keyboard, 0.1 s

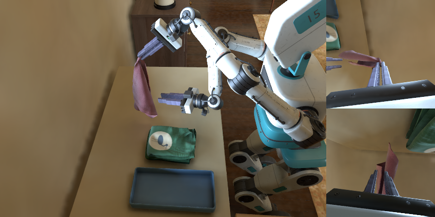R -45 867 912, -91 21 37, -38 0 -93, 25. L -117 629 925, -76 65 6, -65 -76 4, 8. Base. Camera 1790, -3 72 70, 100 5 0

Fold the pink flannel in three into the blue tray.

R> a8 f2 w3 L> x2
